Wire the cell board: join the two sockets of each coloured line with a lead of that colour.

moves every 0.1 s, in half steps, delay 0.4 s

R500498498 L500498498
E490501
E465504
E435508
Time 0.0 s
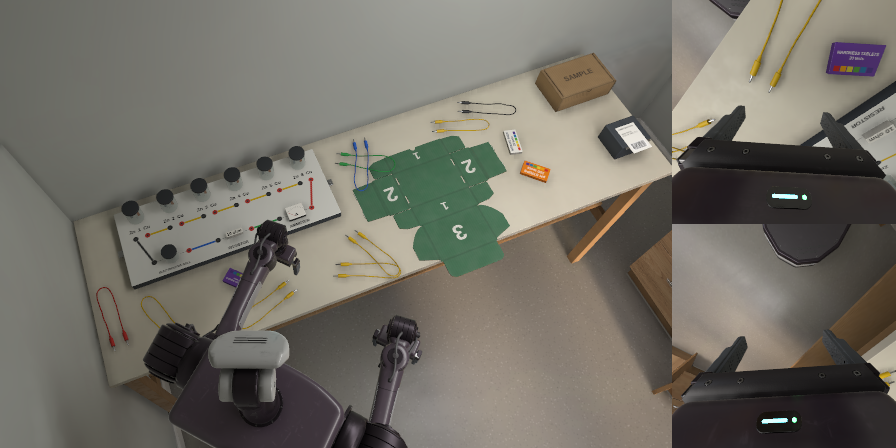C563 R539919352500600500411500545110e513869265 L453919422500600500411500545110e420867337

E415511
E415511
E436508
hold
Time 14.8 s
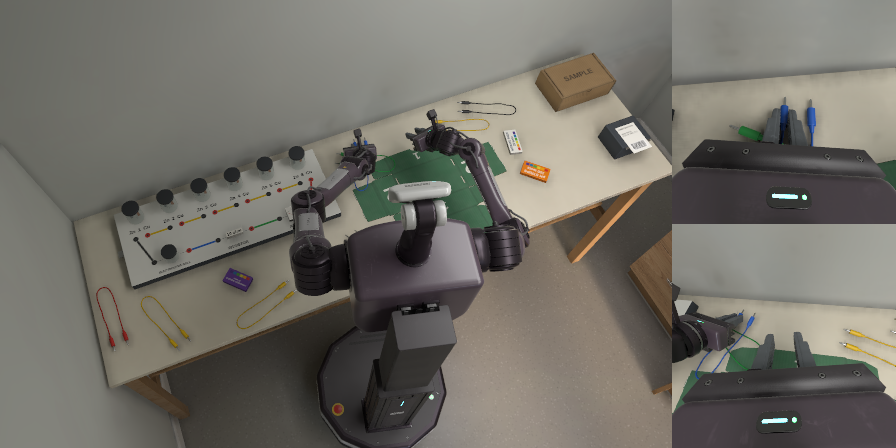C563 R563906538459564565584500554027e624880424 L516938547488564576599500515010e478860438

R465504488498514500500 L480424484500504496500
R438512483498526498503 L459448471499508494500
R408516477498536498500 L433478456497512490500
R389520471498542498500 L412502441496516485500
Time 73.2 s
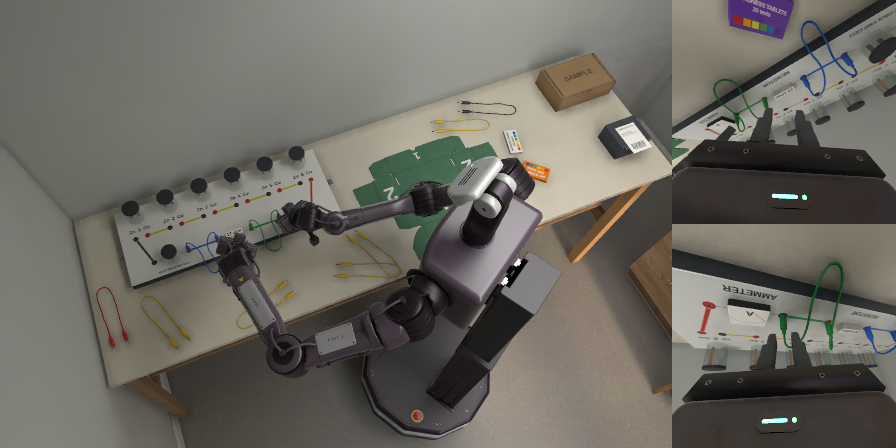C563 R455916466456577546428500431020e568878457 L422905439475579556414455524032e470840331

R565494597528426475500 L552502558445550562500
R567494600533420474500e570522508 L551502557441548558500
R565494594536418474500 L548502556437546553500
R559494589537418478500 L540500550439540546500
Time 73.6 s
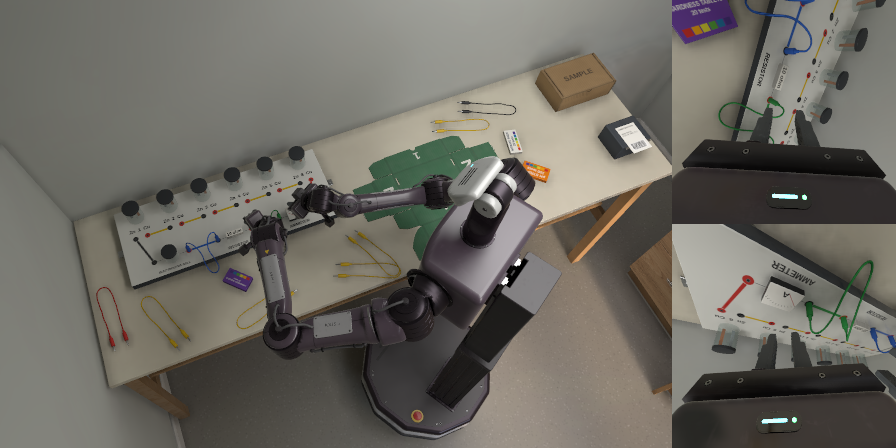C563 R463912477453578542444510418020e576881463 L432906450456578545457438565032e468839341

R552496581538418480500 L532500536448532537500
R543496570539416482500 L519498518469520522500
R536494558540416486500 L508498504489506509500
R531492552542418489500 Le506494513
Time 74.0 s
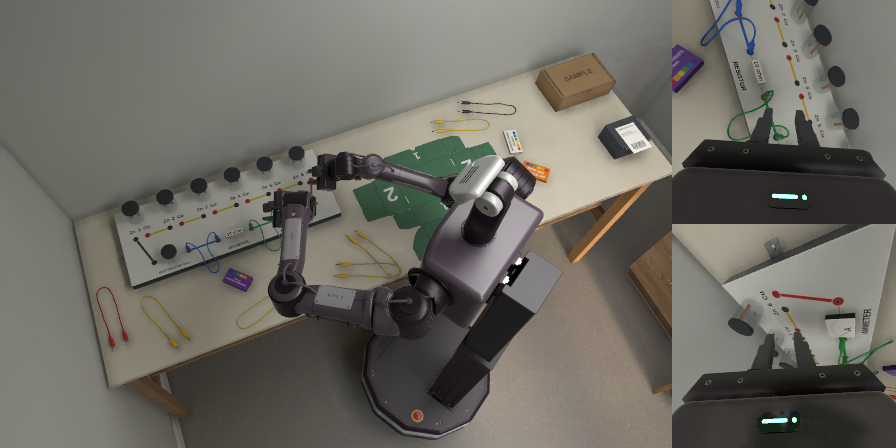C563 R479910502445578529513543410027e594887466 L443906465435571528514475596032e471835373

R528492547542420492500
R523494541543418496500
R518494535544418498500
R507492525547420501500
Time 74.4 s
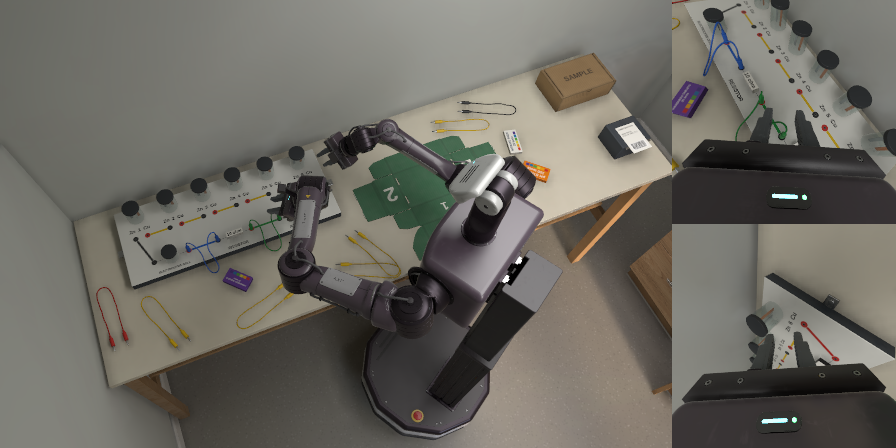C563 R487910515439577518560559446027e597884474 L445906468430567523524491597032e474835380

R500492516548422505500 L500498497
R495494507549422510500
R493492503550422511500e482468525
R493492508551422513500e478466523
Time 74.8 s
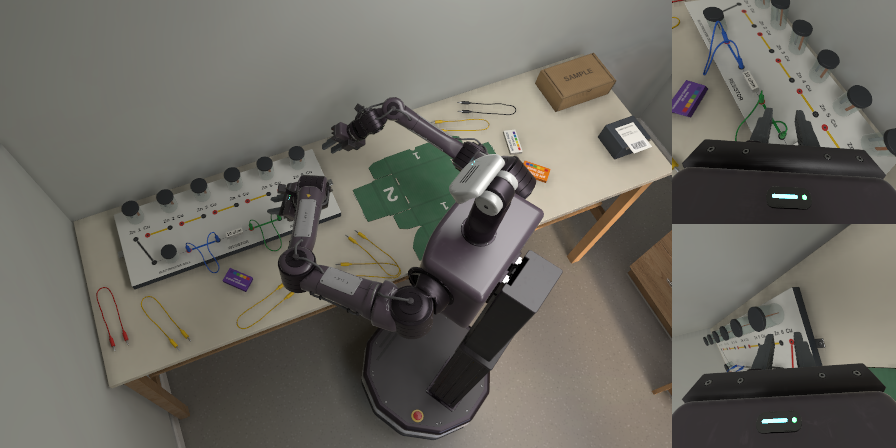C563 R491908524435576504575564513027e602874488 L446906468430567524524491597032e474834381

R497492512552424517500e476462524
R504494517552426520500e478460523
R509494518552426523500e473458521
R507494512547432524500
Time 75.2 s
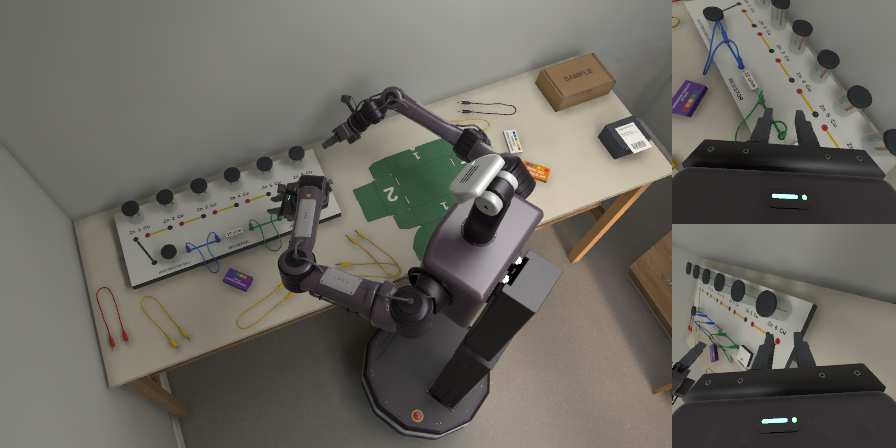C563 R490907527431572491544552574027e602866495 L446906468430568524524491597032e474834381

R504496502542444523500
R502498496527464514500e481474508
R502498496512484506500
hold
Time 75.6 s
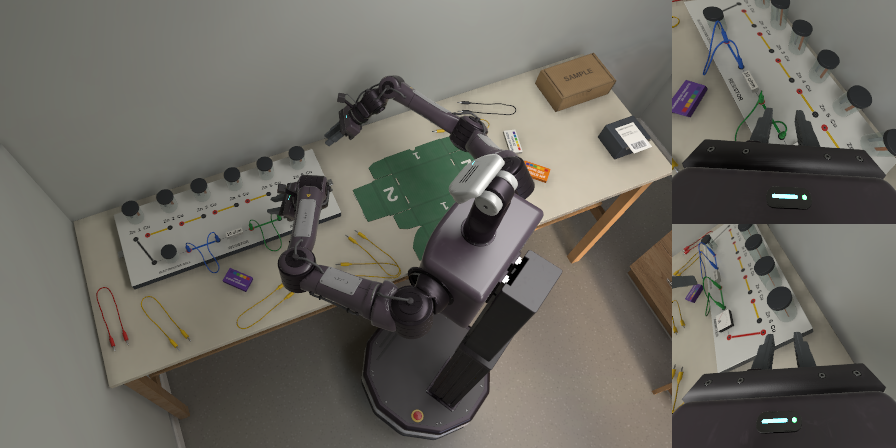C563 R490906532429566476481515597027e598856501 L446906468430568524524491597032e474834381

hold
hold
hold
hold
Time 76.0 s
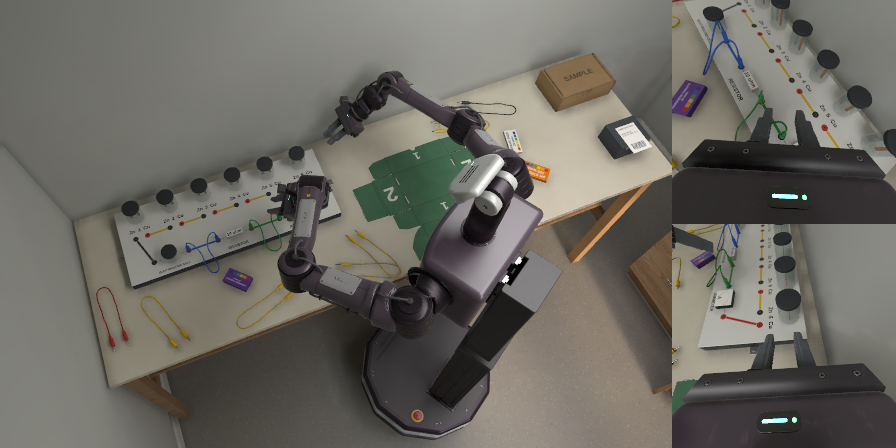C563 R491906532429564472464500593027e596853502 L445906468430568524524491597032e474834381

R500498490 L501498494
L499498493
R501498492
hold
R502498496
hold
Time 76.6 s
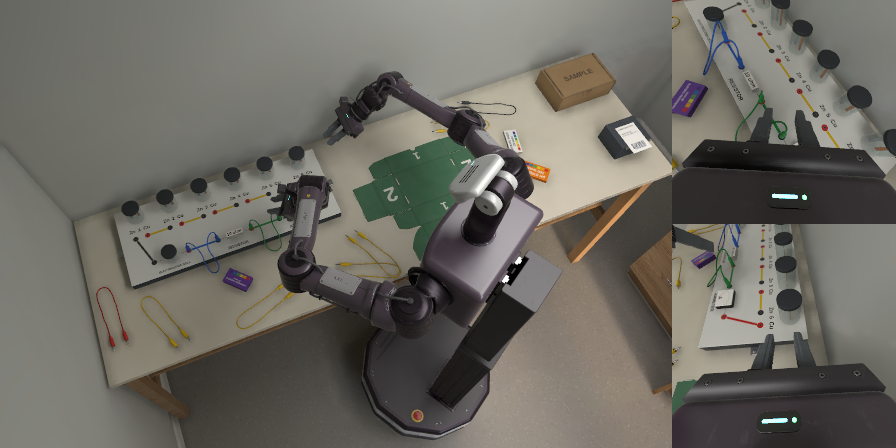C563 R490907531429564472464500593027e596853502 L445906467430568524524491597032e474834381

B499498500
B496492498
B491482495
B485472492
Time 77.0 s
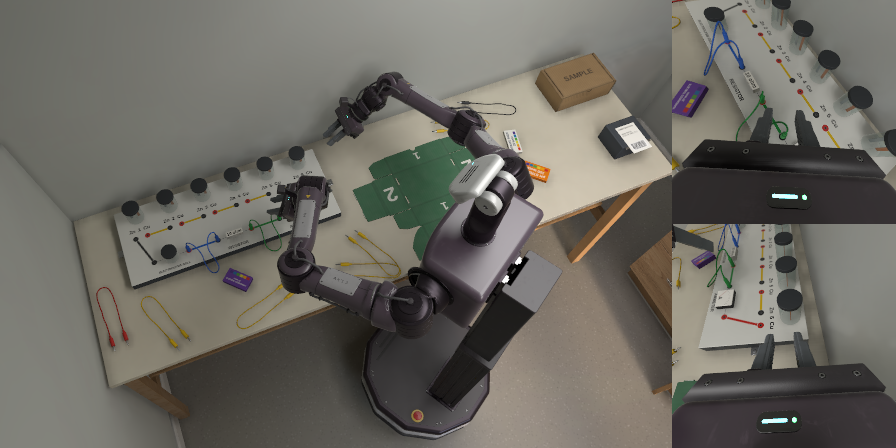C563 R490907531429564472464501593027e597853502 L445906467430568524524491597032e474834381

B481463489
B477456487
B475451485
L500500497 B473448485
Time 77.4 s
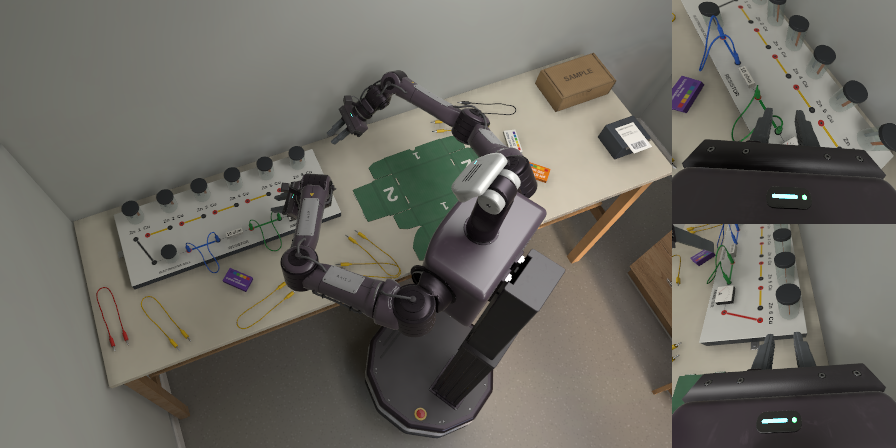C563 R498907535429565473465500594027e606853505 L452907472431568525525490596032e481834385

B472446484
B471446484
B472448485
B475452486
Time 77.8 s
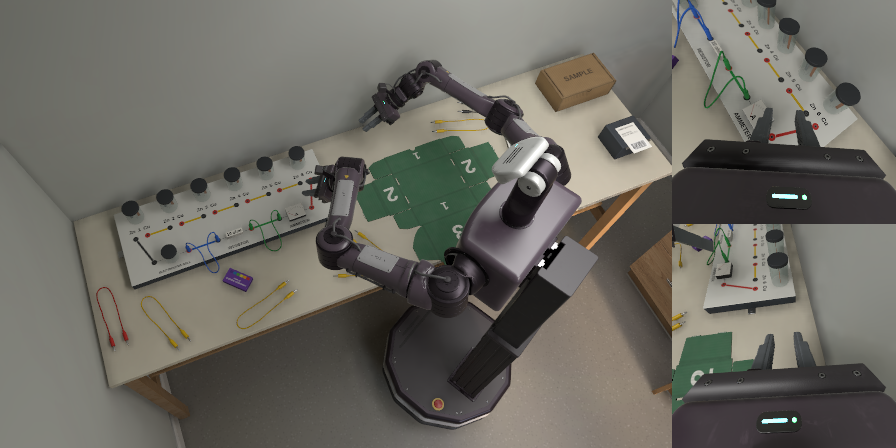C563 R529907549427564476470501595027e633853514 L480906488432567528529491595032e504834400

B478456487
B481463489
B485472491
B490481494
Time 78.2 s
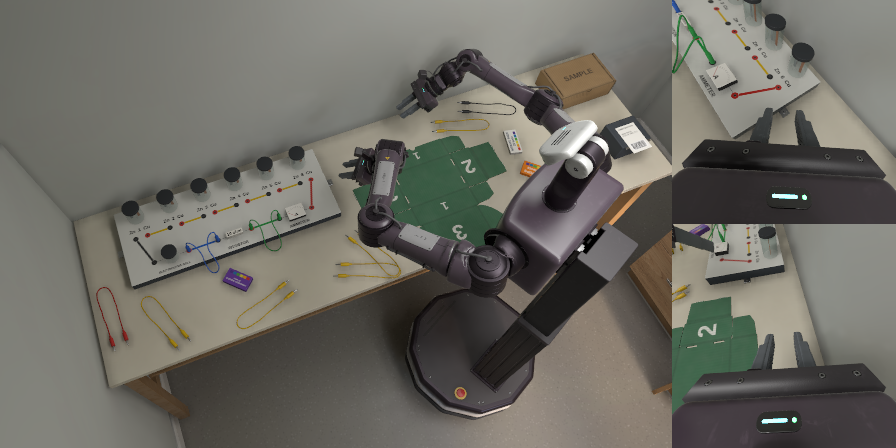C563 R558907561426564479474501596027e657853520 L507906502433567530533491594032e523834411

B495490497
B498495499
B497492498
B494482495
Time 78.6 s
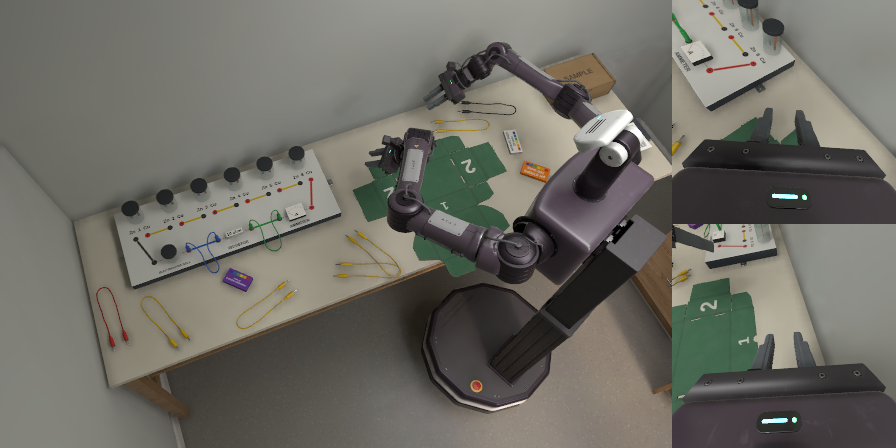C563 R581907569425564482477501597027e681853526 L528906512434567533536491593032e544834422

B490471492
B487462490
B484456488
B483451487
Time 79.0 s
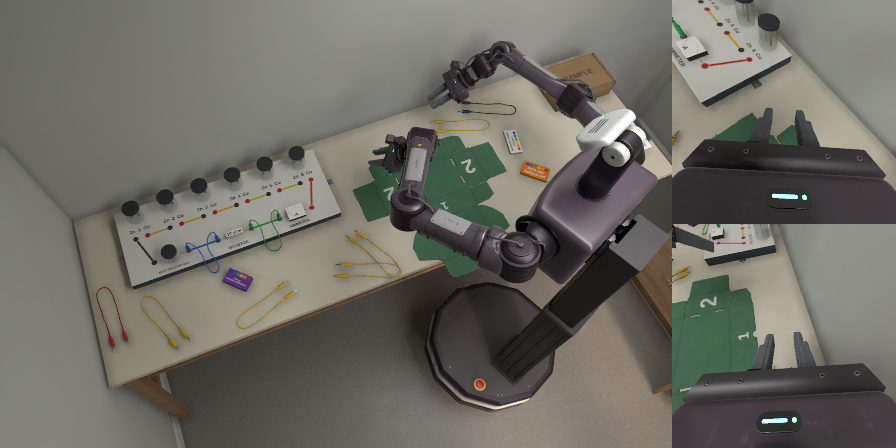C563 R584907571426565483478500597027e687853528 L530907514435568533537490592032e548834425

B482448486
B481446486
B480445485
B481446485
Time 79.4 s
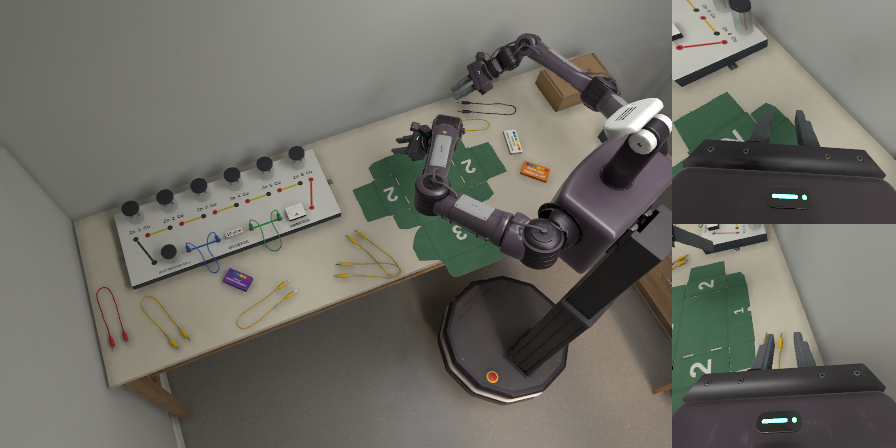C563 R611907582425564485481501598027e710853535 L555906528435567536541491591032e568834437

B482449486
B484453487
B485458488
B488466490
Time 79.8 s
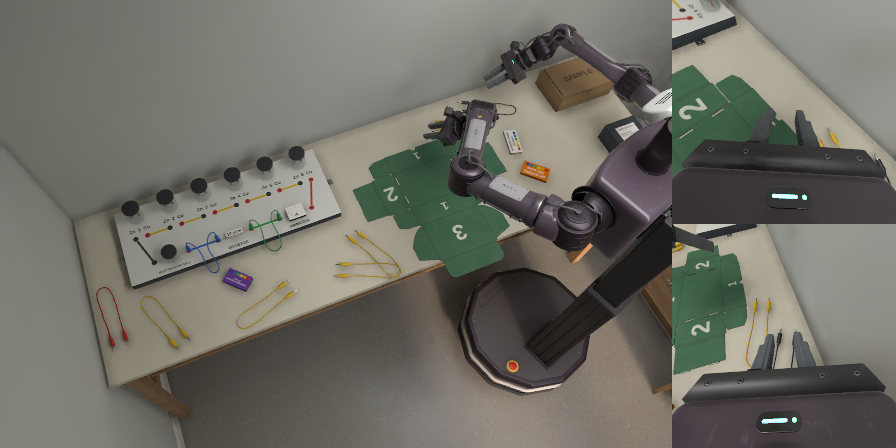C563 R642907595424564489486501599027e739853543 L584906542437568538545491589032e593834451

B491474493
B494483496
B497492498
hold
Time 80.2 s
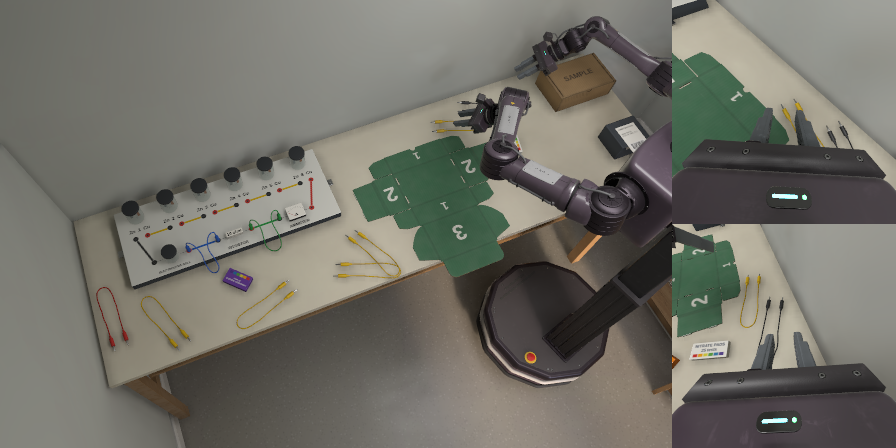C563 R668907604424564492489501599027e762853548 L608906554438567541548491587032e613834462

hold
hold
hold
hold
